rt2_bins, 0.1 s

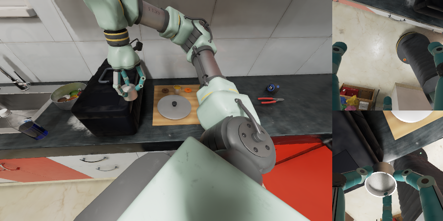R 401 -230 295, 0 0 -100, -98 20 0, 47, tips 0 -37 147, 17 10 147, -34 18 147. L 517 189 438, 0 0 -100, 0 -100 0, 142, tips 0 82 147, 71 -41 147, -71 -41 147. Base. Head -48 48. Camera 75 -62 547, 45 -49 -74, -74 -67 0

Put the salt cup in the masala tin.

0 129 129 128 128 128 128 197 128 128 128 128 128 128 128 128 128 128 129 128 128 128 128 0 128 128 128 128 128 128 128 128 128 135 134 128 128 128
